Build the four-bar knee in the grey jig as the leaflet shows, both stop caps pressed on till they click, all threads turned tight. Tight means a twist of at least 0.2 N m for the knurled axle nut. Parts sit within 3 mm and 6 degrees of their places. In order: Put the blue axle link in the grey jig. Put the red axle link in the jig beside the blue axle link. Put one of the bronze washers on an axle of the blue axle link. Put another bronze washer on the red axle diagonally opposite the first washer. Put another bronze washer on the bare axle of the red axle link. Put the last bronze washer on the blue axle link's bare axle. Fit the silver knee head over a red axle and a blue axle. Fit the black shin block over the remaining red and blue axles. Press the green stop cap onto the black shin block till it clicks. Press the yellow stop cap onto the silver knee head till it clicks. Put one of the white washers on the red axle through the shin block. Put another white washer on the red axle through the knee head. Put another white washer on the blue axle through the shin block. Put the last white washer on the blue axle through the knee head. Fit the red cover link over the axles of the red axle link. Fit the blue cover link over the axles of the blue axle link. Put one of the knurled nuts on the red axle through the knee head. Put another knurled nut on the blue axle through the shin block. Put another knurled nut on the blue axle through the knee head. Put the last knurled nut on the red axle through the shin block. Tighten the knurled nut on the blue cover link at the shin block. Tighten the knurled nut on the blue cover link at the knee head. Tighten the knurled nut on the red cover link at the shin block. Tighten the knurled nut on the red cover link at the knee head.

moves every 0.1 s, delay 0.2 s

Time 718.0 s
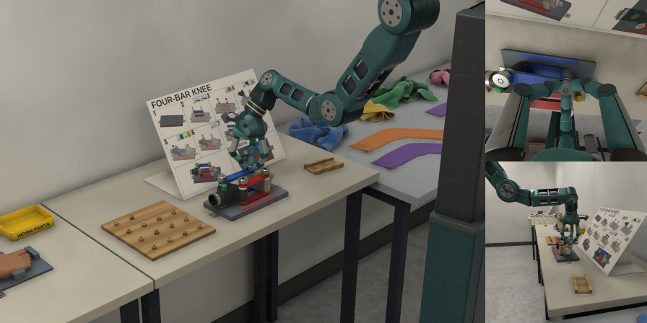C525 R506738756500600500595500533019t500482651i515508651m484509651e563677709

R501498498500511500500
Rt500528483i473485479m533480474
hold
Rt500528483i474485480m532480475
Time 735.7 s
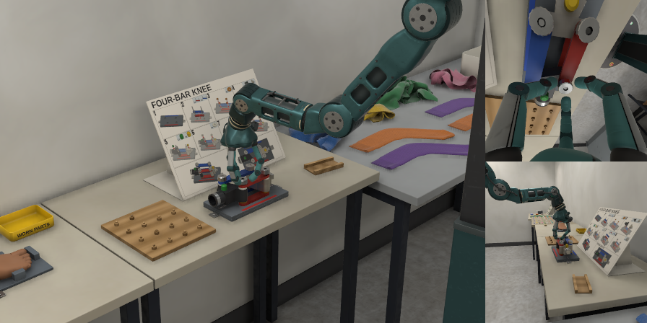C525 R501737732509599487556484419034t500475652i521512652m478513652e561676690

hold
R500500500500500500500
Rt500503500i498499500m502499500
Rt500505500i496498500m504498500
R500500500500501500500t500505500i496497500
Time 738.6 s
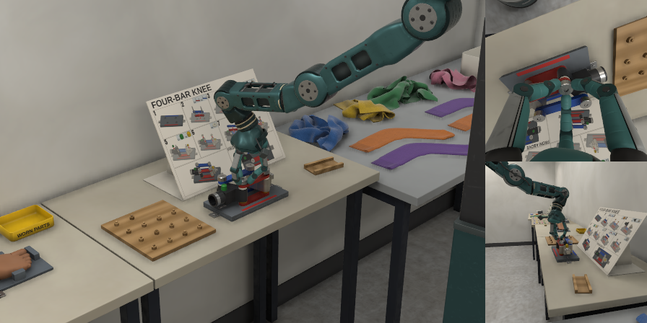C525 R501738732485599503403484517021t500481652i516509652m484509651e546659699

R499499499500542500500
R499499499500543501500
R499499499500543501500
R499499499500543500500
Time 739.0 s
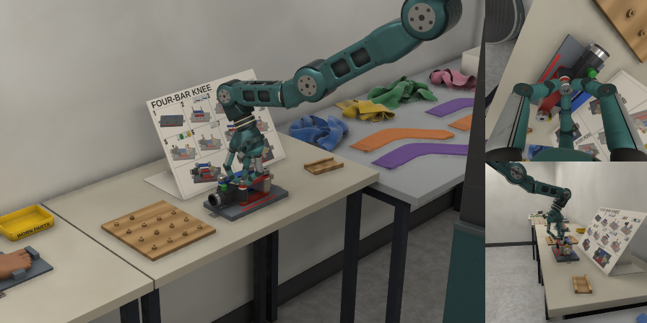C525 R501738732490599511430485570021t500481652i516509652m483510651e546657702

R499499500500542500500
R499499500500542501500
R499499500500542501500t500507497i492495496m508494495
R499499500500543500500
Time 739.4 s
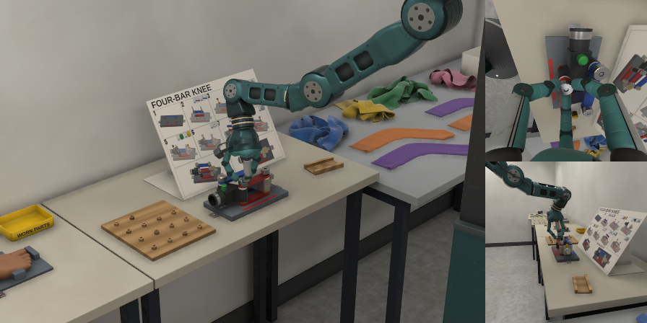C525 R501738732498599516485484598021t500481652i516509652m484509651e550661702

R499499500500543500500
R499499500500542500500
R500499500500542501500
R500499500500542501500
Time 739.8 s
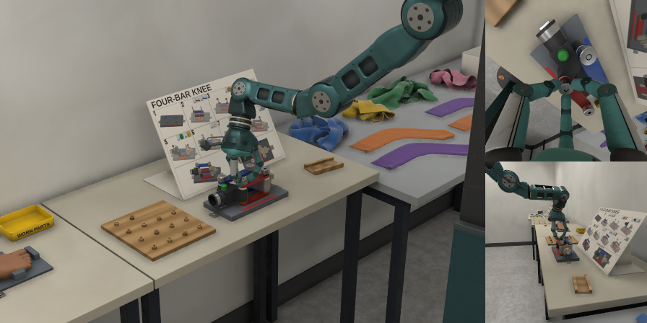C525 R501738732508599514545484588021t500481652i516509652m484509651e555667700

R500499500500543500500
R500499500501543500500
R500499500501542500500
R500499500500542500500i491494496m508494496
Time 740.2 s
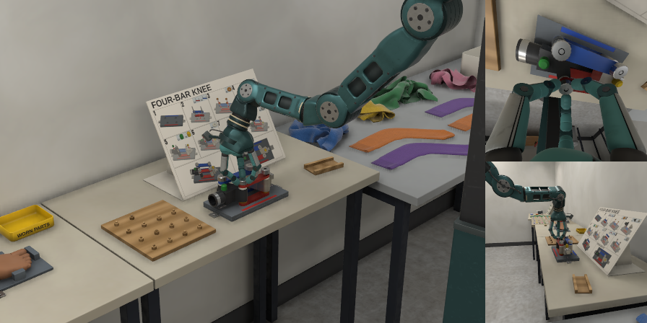C525 R500738732514599507588484545021t500481652i516509652m484509651e560672696

R500499501500540500500m508494496
R500499500500536500500m508494496
R500499500500529500500i492494496m508494496
R500499500500521500500i492494496m508494496
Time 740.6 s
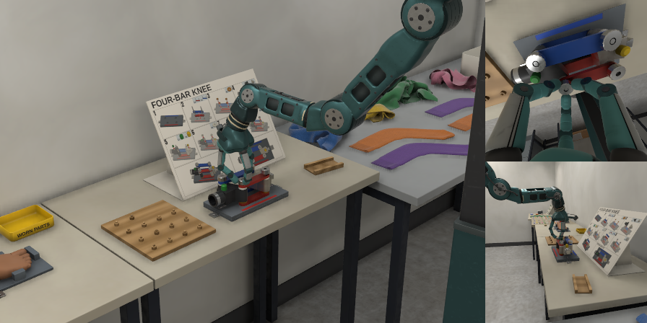C525 R500738732515599498598484488021t500481652i516509652m484509651e562675693

R500499500500512500500i492494496m507494496
Rt500506497i492494496m507494496
Ri492494496m507495496
Ri493494496m507495496
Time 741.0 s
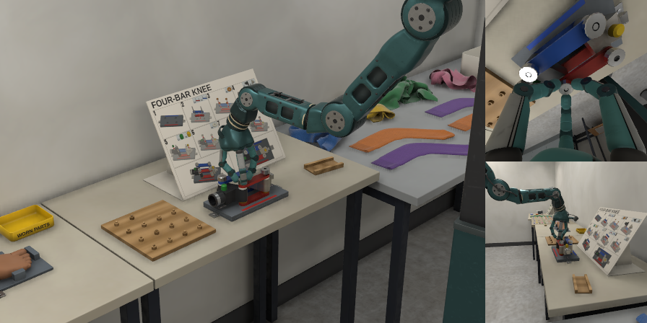C525 R500738732514599494591484462021t500481652i516509652m484509651e562676691

Ri492494496m507494496
Rt500507497i492494495m508494495
Ri491494495m508494495
R500498499i491494495m508494495
Ri491494495m508494496
Ri492493495m508494496
Ri491493495m508494496
Ri491493495m508494496
Rt500504499i496497498m504497498
R500498500500499500500t500501500i499500500m499500500
Rt500499500i501500500
R500499500500498500500t500498500i501501500m499501500
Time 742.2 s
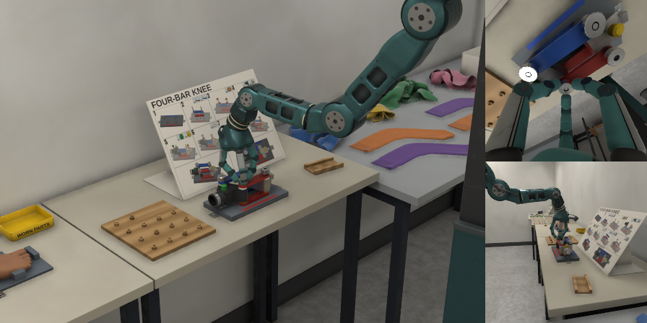C525 R500737732514599494591484463022t500481652i517510652m484509651e563676691

R500500499500494500500i502501500m498501500
R501499499500488500500t500497500i502501500m497502500
R501499500500478500500m499501500
R500500500500468500500t500498500i502501500m499501501
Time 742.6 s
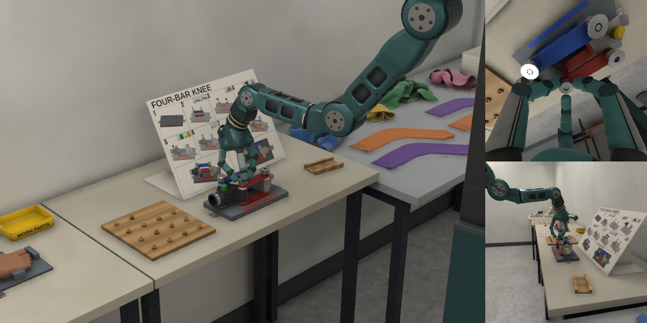C525 R500737732515599494593484467025t500479652i519511653m482510651e562676691

R500500499500460500500t500498500i502501500m498501501
R500500499500455500500
R500500499500451500500
R500500500500450500500m499501500
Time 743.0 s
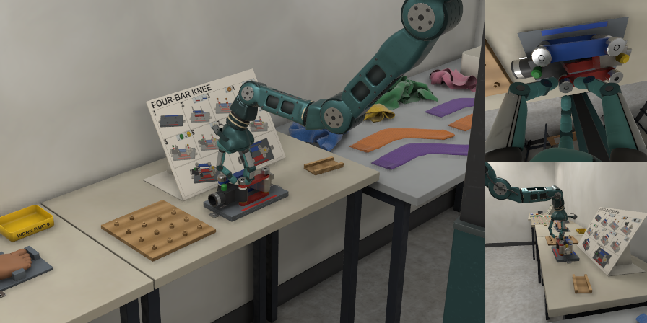C525 R500737732515599503597484517031t500476652i521512653m480512652e562675693

R500500500500451500500
R501500500500451500500
R501499499500451500500
R501499500499451500500
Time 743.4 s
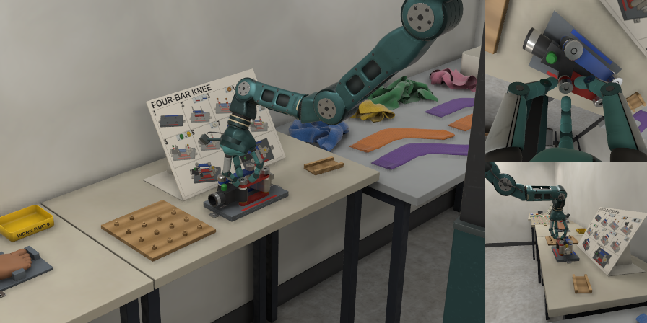C525 R501737732510599513561484577033t500475652i521512653m479512652e558670698

R500500500499451500500
R500500500500451500500
R500500500500450500500
R501499500500450500500
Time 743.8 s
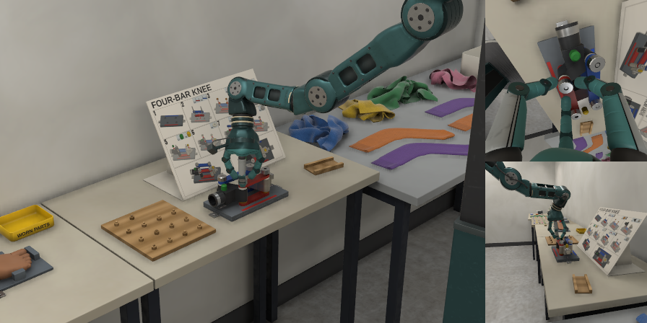C525 R501737732499599516495484599033t500475652i521512653m478512652e553664701

R501499500500451500500
R501500500500451500500
R500500500500450500500
R500500501500451500500
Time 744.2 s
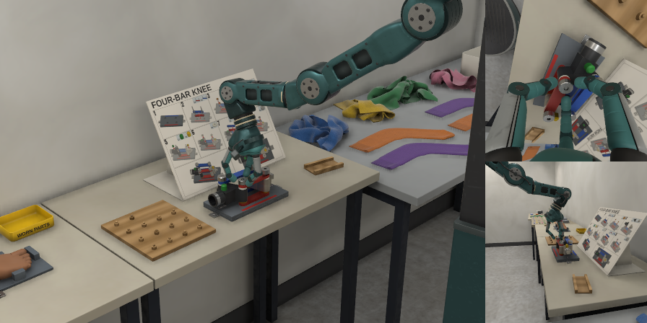C525 R501737732489599511431484570033t500475652i521512653m478512652e548659702

R500500501500451500500
R500500500501451500500
R500500500501451500500
R500500500500450499500
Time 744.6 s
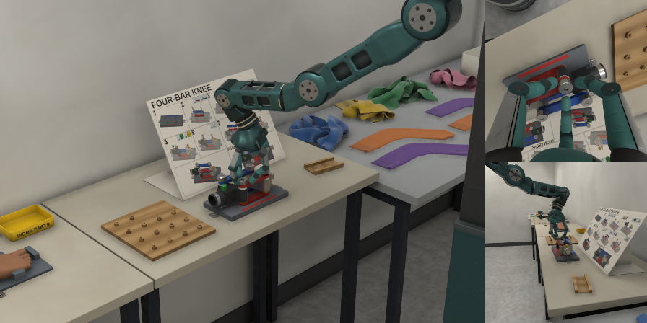C525 R501737732484599501402484507033t500475652i521512653m478512652e546659699

R500500501500450499500
R499500501500451500500
R499500500500451500500
R499500500500451500500
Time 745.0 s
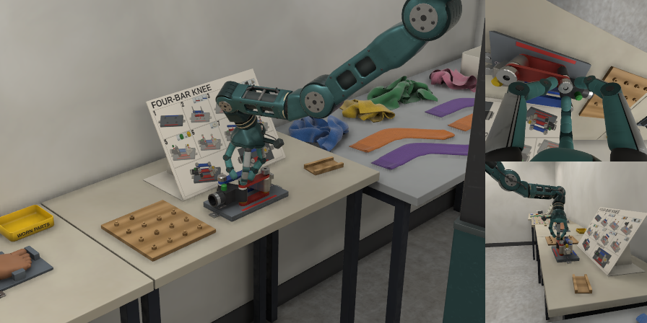C525 R501737732487599491417484446033t500475652i521512653m478512652e549665695

R500500499500451501500
R500500500500451501500
R500500500500453500500
R499500500500456500500
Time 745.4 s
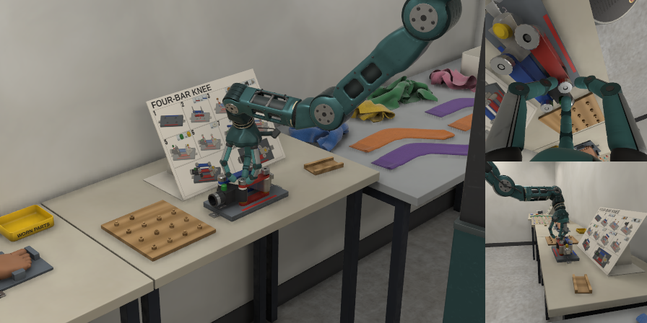C525 R501737732497599484482484403033t500475652i521512653m478512652e555671691

R500501500500463500500
R500501500501471501500
R500501500500481501500
R500501500500491500500
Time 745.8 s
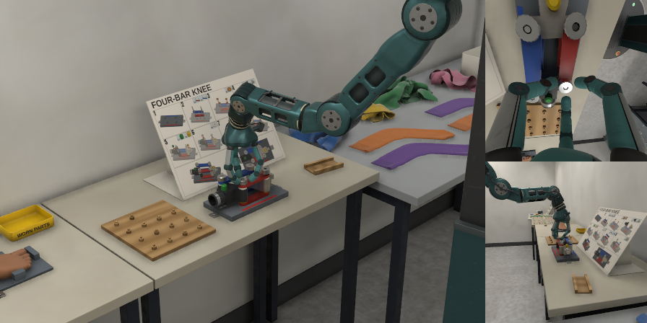C525 R500737732507599486540484410033t500475652i521512653m478512652e559675690

hold
hold
hold
hold
hold
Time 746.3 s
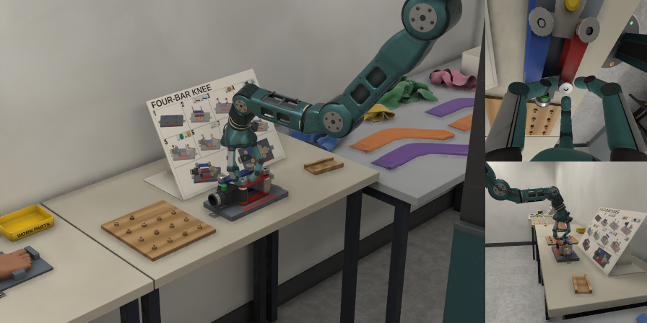C525 R500737732508599487551485415033t500475652i521512653m478512652e561675690

hold
R501501500
hold
R500500500
hold
Rt500502500i497499500m502499500
R500500500500501500500t500505500i496497500m504498500
hold
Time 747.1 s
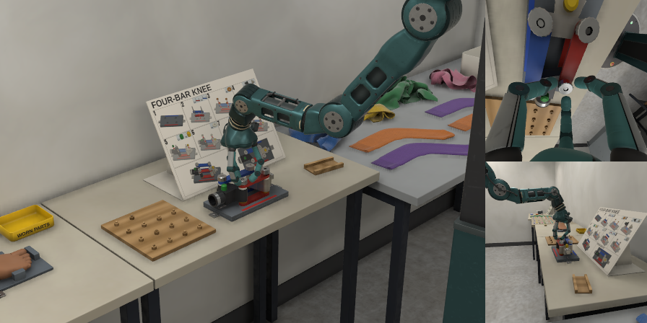C525 R501737732508599487551484415033t500475652i521512653m478512652e561676690

R500500500500501500500t500504500i497498500m504498500
R500500500500501500500t500503499i495497498m504498499
R500500500500501500500t500507497i490494495m509495496
R500500500500502500500t500509495i487493493m511494494
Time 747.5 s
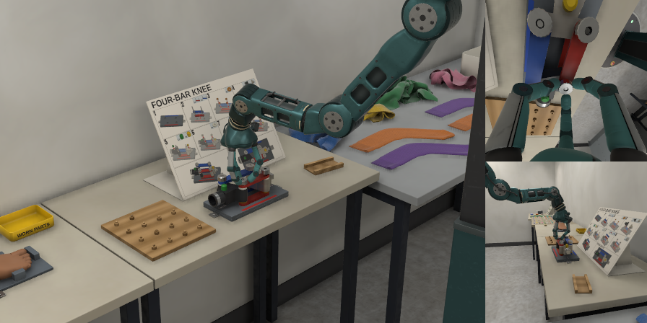C525 R500737732508599487550485415025t500479653i518510653m482510652e561676690

R500500500500508500500t500508496i489494494
R500500500500516500500m509495495
R500499500500525500500t500509496i488493494m511494494
R501499500500531500500i487493493
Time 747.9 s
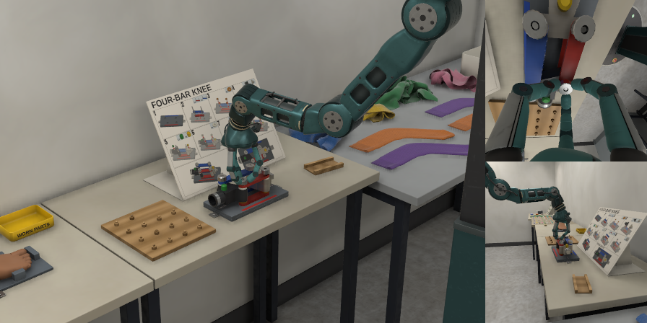C525 R501738732507599486542484411021t500481652i516509652m484509651e560675690

R501499500500536500500t500510496m511493494
R501499500500540500500i487492493
R501499500500541500500
R501499499500541499500t500511495m512493493
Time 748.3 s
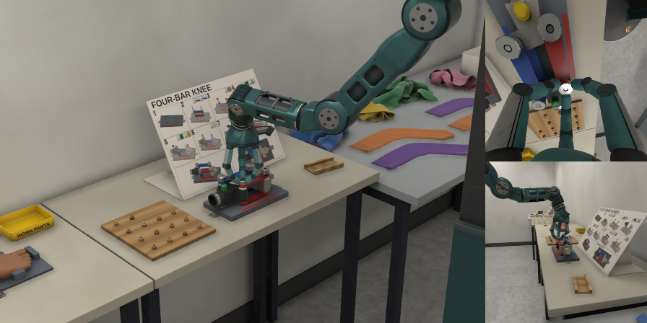C525 R501737732499599484497484401021t500481652i516509652m484509651e558674690

R501499499500541499500i486492492
R501500499500541500500m512492493
R501499499500541500500
R501499499500541500500
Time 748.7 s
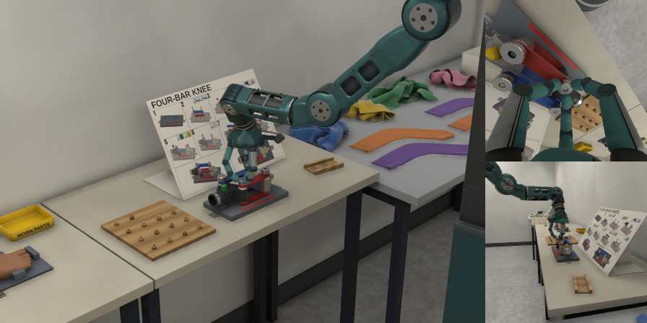C525 R501738732491599488441484421020t500481652i516509651m484509651e553669692

R500499499500541500500
R500499499500541500500
R500499499499541500500
R500499499499541500500
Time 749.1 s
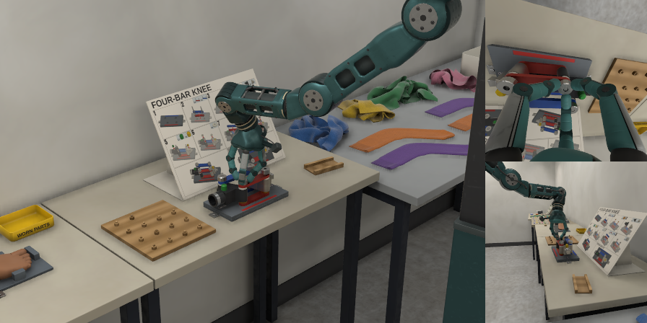C525 R501738732485599496406484468020t500481652i515509651m484509651e549664695

R500499499500541500500
R500499499500541500500
R500499499500541500500
R500499499500541500500
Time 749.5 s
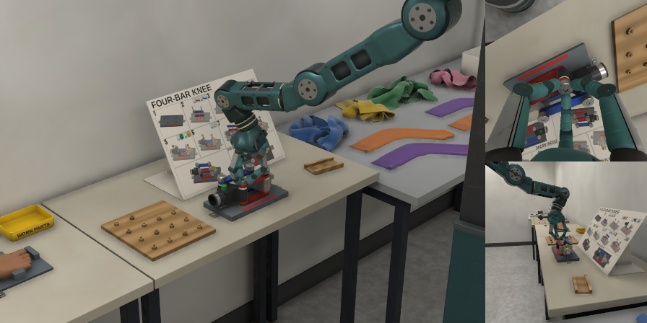C525 R501738732485599505405484527020t500481652i515509651m484509651e546659699

R500499499500541500500
R500499499500541500500i487492493m512492493
R499499499500541500500
R499499499500541501500
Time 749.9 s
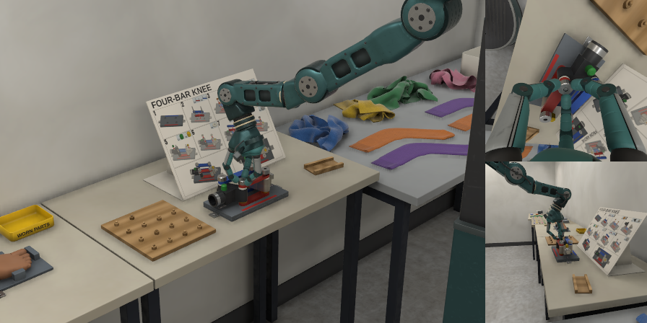C525 R501738732490599513437484576020t500481652i515509651m484509651e547658702

R499499499500541501500i487491493m512492493
R499499499500541501500i487491493m512491493
R499499500500541500500i487491493m512491493
R499499500500541500500i487491493m512491493
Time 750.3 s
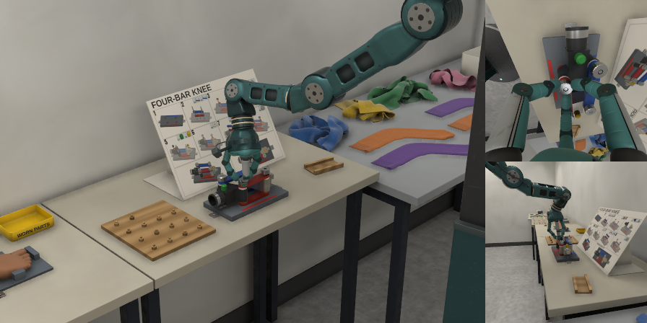C525 R501738732499599516492484598020t500481652i515509651m484509651e551662702

R499499500500541501500i487491493m512491494
R499499500500541501500i487491493m512491493
R499499500500541500500i487491493m512491493
R499499500500541500500i487491493m512491493
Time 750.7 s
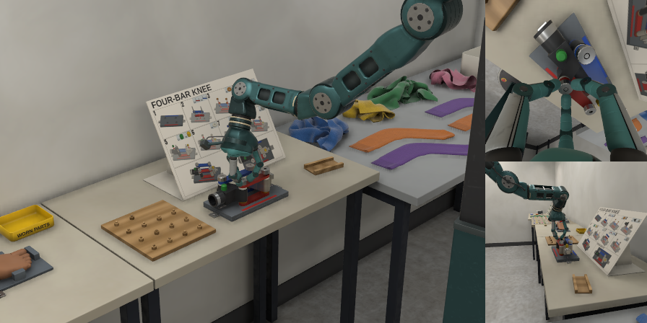C525 R501738732508599514549484586020t500481652i516509652m484509651e556668699

R499499500500541500500i487491493m512491493
R500499500500541500500i487491493m512491493
R500499500501541500500i487491493m512491493
R500499500501541500500i487491493m511491494
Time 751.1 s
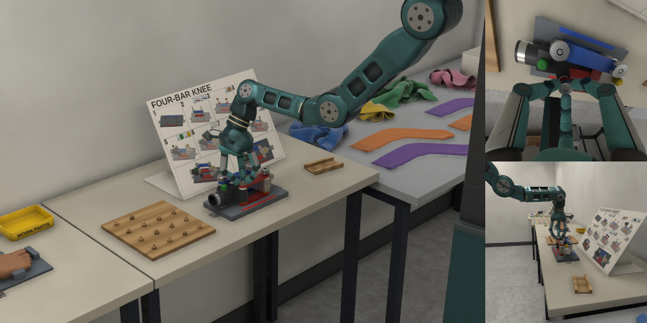C525 R500738732515599506589484543020t500481652i516509652m484509651e560672696

R500499500500539501500i488491493m511491494
R500499500500535501500i488491493m511492494
R500499500500528500500i488491493m511492494
R500499500500520500500t500510495i488491493m510492494
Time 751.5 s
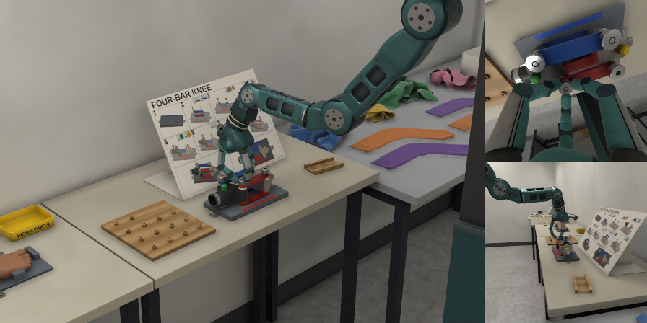C525 R501738732515599497598485487020t500481652i516509652m484509651e562675693

R500499500501511500500i488491493m510492494
Ri488491493m510492494
Ri488491492m511491493
R500499500500500500500i488491492m511491493
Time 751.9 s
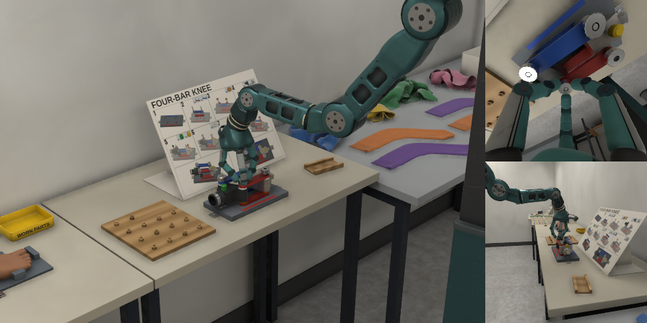C525 R500738732514599494592485463020t500481652i516509652m484509651e563676691

Rt500508496i491493494m508493495
Rt500503499i497498499m503498499
R500499500500499500500t500499500i500500501m499500500
Rt500499500i501501500m499501500
R500499500500497500500t500498500i501501500m499501500
R500500499500492502500t500498500i502501500m498501500
R501500499501485503500t500498500i502501500m498501500
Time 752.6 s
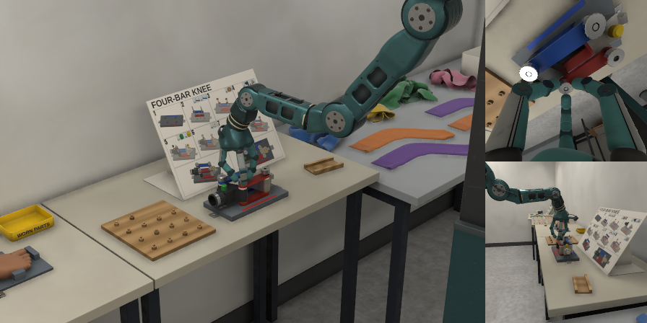C525 R500737732514599495592485464024t500479652i517510653m483510652e563676691

R502501499501476505500i502501500m498501500
R501500500501468507500t500499500i502501500m498501500
R502501500499462508500t500498500i502501500
R502502500498458508500i502501500m498501500
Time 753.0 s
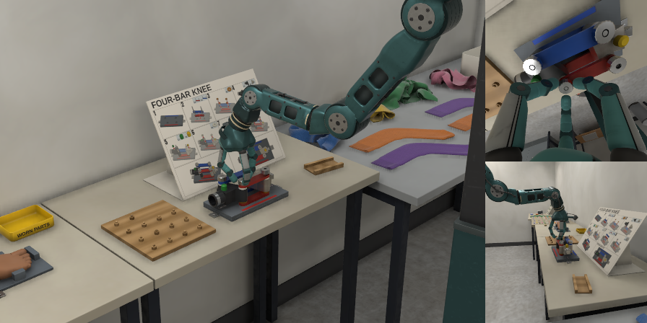C525 R500737732511599498598489484028t500477652i519511652m481511652e565677691

R500501501498457506500m498501501
R499500501499457502500
R499500501500456500500
R500500500500457500500
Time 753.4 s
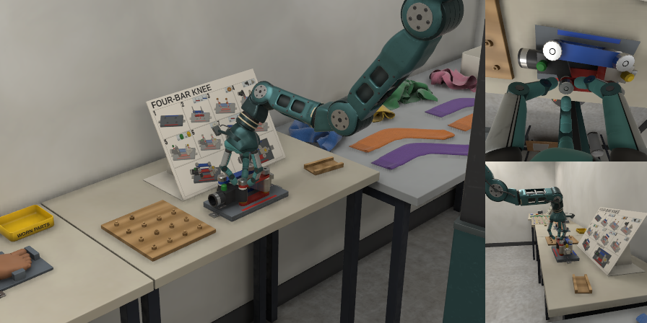C525 R501738732500600500591500542032t500475652i521512652m479512652e566676696

R500499500500460500500
R500499500500464500500
R500500500499470500500
R499501500499478500500
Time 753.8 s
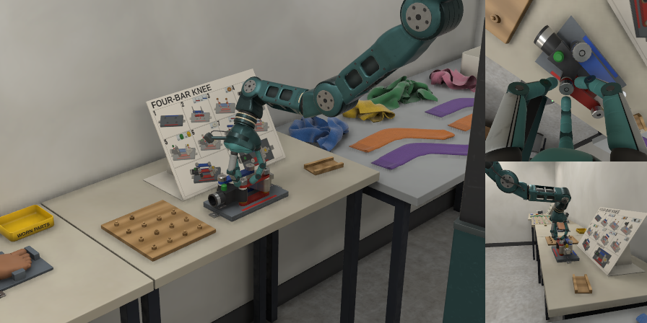C525 R501738732500600500549500587033t500475652i522513652m478513653e557666704

R499501500500488500500
hold
hold
hold
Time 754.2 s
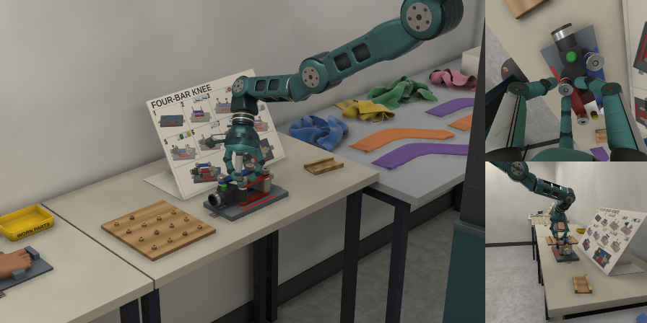C525 R500738732500600500518500598033t500475652i522513652m478513653e550654710

Rt500504501i496498500m505497500
R500500500500501500500
Rt500504500i496498500m505497500
R500500500500501500500t500503499i496498499m504498499
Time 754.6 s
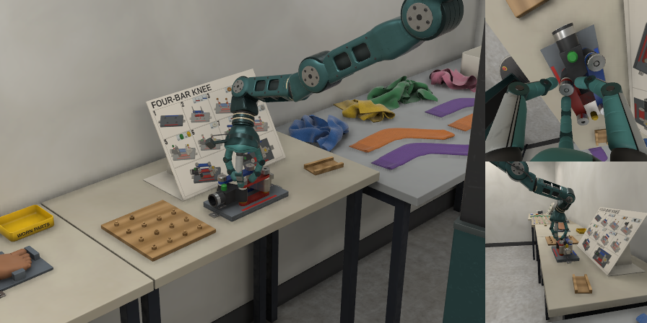C525 R501738732500600500518500598032t500476652i521512652m479512653e549654710

R500500500500502500500t500510496i489493495m512493494
Rt500515493i482490490m519489489
R500500500500501500500t500508497i490494495m512493494
R500499500500502500500m511494495
